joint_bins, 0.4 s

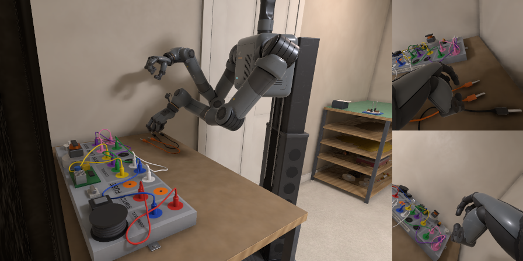R joints 13 24 -5 138 48 -70 -3, 530 -103 335, 38 40 -83, 61 57 55, 9, tips 17 29 108, 26 64 109, 6 44 75, -13 40 67. L joints 31 -4 -63 78 -15 -92 120, 521 -134 60, 24 -27 -93, -73 -69 2, 9, tips 18 -28 107, 26 -64 109, 6 -44 75, -13 -40 67. Torso joints 752. Base. Camera 498 1039 408, -15 -95 -28, -99 15 4

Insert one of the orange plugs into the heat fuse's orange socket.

128 128 128 128 128 128 128 24 128 128 128 128 128 128 128 128 128 128 128 128 136 128 119 118 148 130 169 25 128 128 128 128 128 128 128 128 128 128 128 128 128 128 128 128
